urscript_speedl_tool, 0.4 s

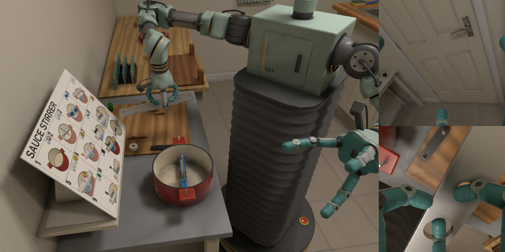R -117 592 886, 1 100 1, -19 -1 98, 32, tips 0 -20 128, 24 9 132, -24 9 131. L 227 395 345, -88 7 -47, -47 -7 88, 142, tips 0 82 147, 71 -41 147, -71 -41 147. Base. Camera 788, -2 62 79, 100 3 0

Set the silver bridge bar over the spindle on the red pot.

speedl(in_tool([-0.049, -0.145, -0.068, 0.06, 0.03, -0.69]), a=5) # right
rq_move(224) # right
set_thumb([0.000, 0.000, 0.000]) # right
set_index([0.000, 0.000, 0.000]) # right
set_middle([0.000, 0.000, 0.000]) # right
speedl(in_tool([0.000, 0.000, 0.000, 0.00, 0.00, 0.00]), a=5) # left
rq_move(0) # left
set_thumb([0.000, 0.000, 0.000]) # left
set_index([0.000, 0.000, 0.000]) # left
set_middle([0.000, 0.000, 0.000]) # left
set_base([0.000, 0.000, 0.000])
